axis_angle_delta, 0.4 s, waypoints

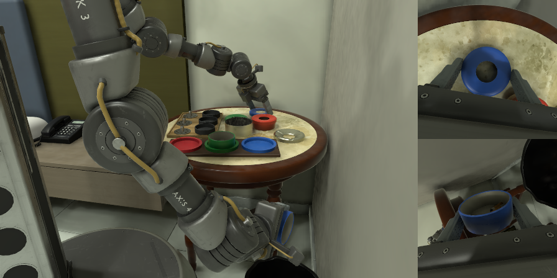R 439 -201 50, 75 46 -48, -41 -24 -88, 79. L 686 275 171, 49 10 -87, 20 -98 0, 86. Base. Camera 56 -697 532, 36 85 -38, 91 -40 -4

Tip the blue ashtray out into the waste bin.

right position: 0.0 0.0 0.1; rotation: 0.74 0.47 -0.48 51.7; gripper: 6.9
left position: 0.0 0.0 -1.4; rotation: 0.98 0.19 0.06 0.3; gripper: 10.1
base: 0.0 0.0 0.0
